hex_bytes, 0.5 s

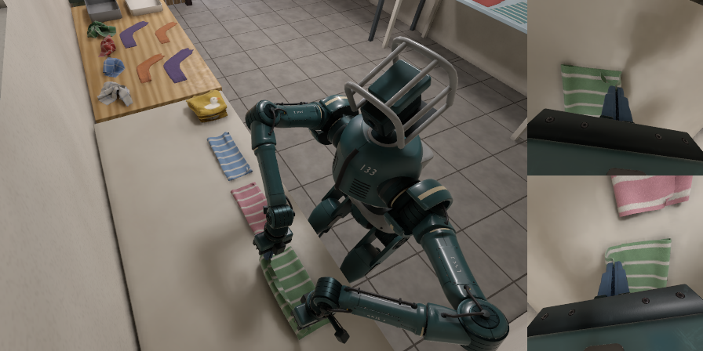R 25 944 450, -14 99 -8, 86 16 48, 2. L 127 944 244, -15 99 -6, -91 -16 -39, 2. Base. Camera 1879, 1 77 64, 100 -1 0

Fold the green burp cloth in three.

80194C821A8C718532FE080D6B082D594722AC2FEB800800800
